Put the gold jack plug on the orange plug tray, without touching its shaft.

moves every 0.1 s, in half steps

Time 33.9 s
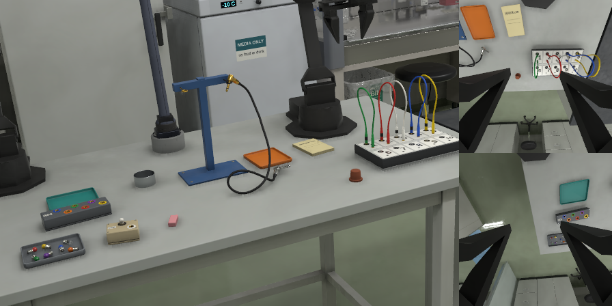C520 R346587628500600500597500525066 L573587686500600501597500525066

R499494502498500499500 L499494502498500499500
L491492500494506503500
L476490498489514508500
L457490495482522516500
L439490494480530521500
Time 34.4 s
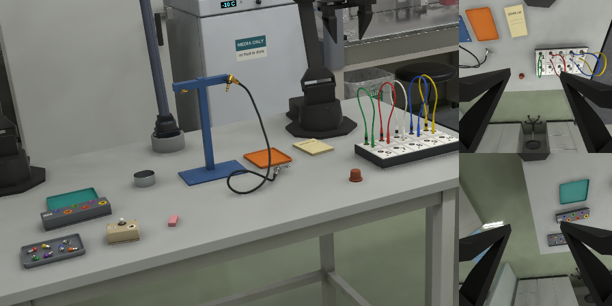C520 R346587628500600500597500525066 L572587685497600500598503521066

L428488495476534523500
L423488495476538523500
L421488494475540525500
L420490493477540526500
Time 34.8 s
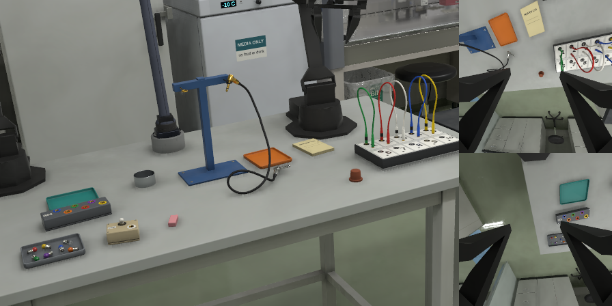C520 R346587628500600500597500525066 L561587683482598491598518500066

L420492493477540526500
L420492493476540528500
L417492494474540527500
L414494495476538528500
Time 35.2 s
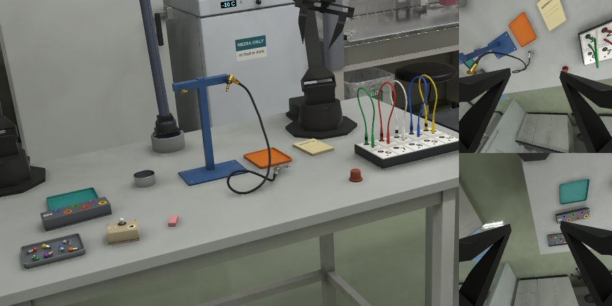C520 R346587628500600500597500525066 L549587681466593487592531477066

L408498493477538526500
L403502491479538527500
L395508488479540527500
L391514487480540528500
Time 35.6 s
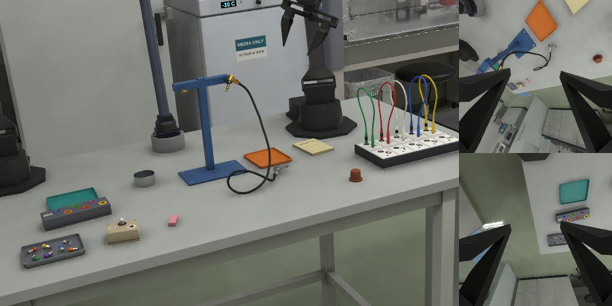C520 R346587628500600500597500525066 L537588679452587486582539458066

L388520485482540529500
L388524485482538529500
L387522486482538529500
L390520488483536527500
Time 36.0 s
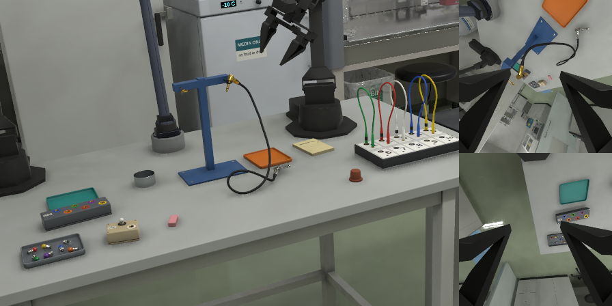C520 R346587628500600500597500525066 L518591677436576490563544436066

L402518488485532524500
L419514490489526521500
L442510494492518514500
hold
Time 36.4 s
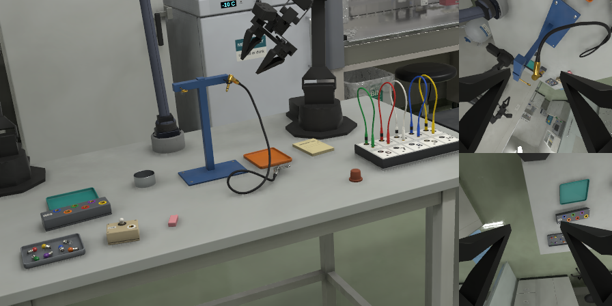C520 R346587628500600500597500525066 L506594676427568495547545424066

hold
L491500500498502504500
hold
L496498500499502502480
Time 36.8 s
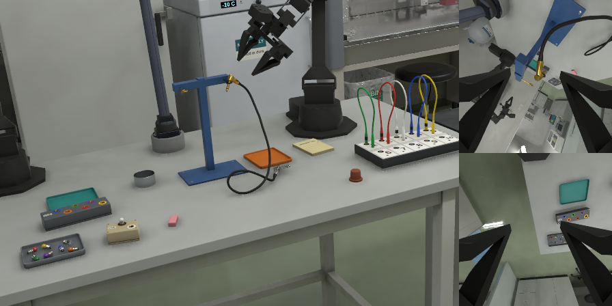C520 R346587628500600500597500525066 L504594675426567496545545423066

L492502493500504504500
L486508483501510510474
L477518479501512510500
L469528481502508508490
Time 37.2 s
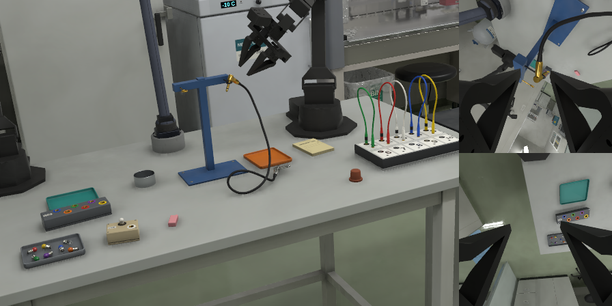C520 R346587628500600500597500525066 L502596674424565500541547422036

L468528487502504505500
L470520493500502504500
hold
hold
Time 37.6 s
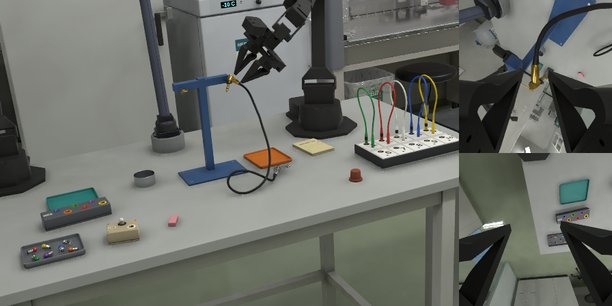C520 R346587628500600501597500525066 L499600672423564502539548421034

L493502501
hold
hold
L493502501
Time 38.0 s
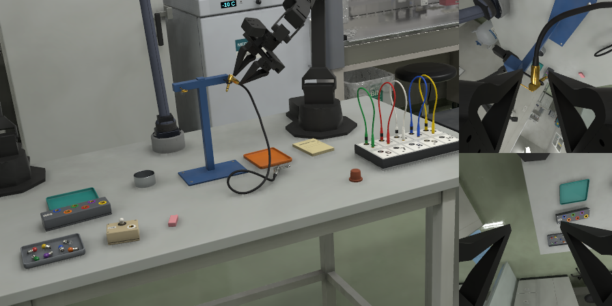C520 R346587628500600501597500525066 L498601672423564502539548421034

L490508501500500500496
L486512501
L486512501
L487510500500498500500
